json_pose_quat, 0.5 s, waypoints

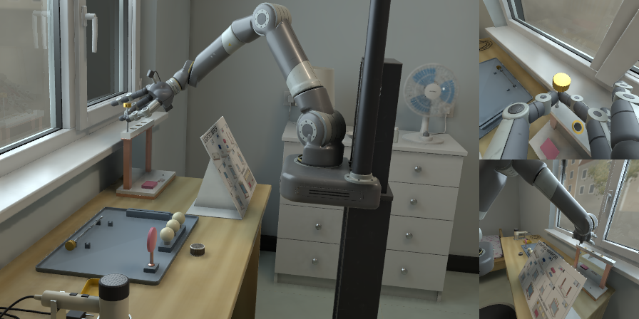R 717 -166 289, 66 54 -53, 66 -75 5, 0, tips 0 -13 175, 30 106 172, 0 9 178, -30 95 177. Base. Camera 86 1724 653, 12 -96 -25, -99 -14 5
{"arm": {"position": [0.717, -0.166, 0.289], "rotation": [0.151, -0.813, -0.320, -0.463], "gripper": 0.000, "thumb": [0.000, -0.013, 0.175], "index": [0.030, 0.106, 0.172], "middle": [0.000, 0.009, 0.178], "ring": [-0.030, 0.095, 0.177]}, "base": [0.000, 0.000, 0.000]}

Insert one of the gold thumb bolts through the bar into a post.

{"arm": {"position": [0.717, -0.165, 0.260], "rotation": [0.150, -0.813, -0.319, -0.463], "thumb": [0.000, 0.000, 0.169], "index": [0.030, 0.108, 0.171], "middle": [0.000, -0.010, 0.168]}}
